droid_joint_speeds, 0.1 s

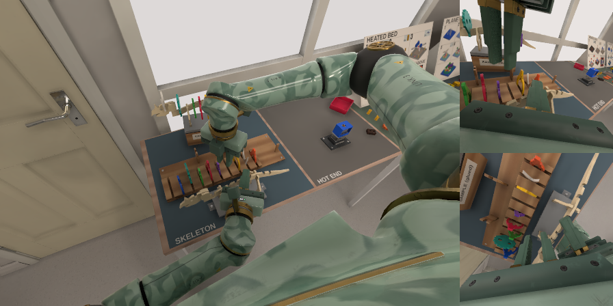R joints 81 43 -99 108 -131 91 -83, 417 -191 157, 1 -1 -100, -84 -54 -1, 19. L joints 29 -7 -91 74 -43 -56 107, 365 -234 121, 78 -61 -15, -62 -78 0, 0. Torso joints 452. Base. Head -28 52. Camera 98 -35 642, 54 -29 -79, -48 -88 0

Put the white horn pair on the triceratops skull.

[0.10, 0.18, -0.15, -0.23, 0.19, -0.19, -1.05, 0.83, 0.00, 0.00, 0.00, 0.00, 0.00, 0.00, 0.00, 1.00, 0.000, 0.000, 0.000, 0.00, 0.00, 0.00]
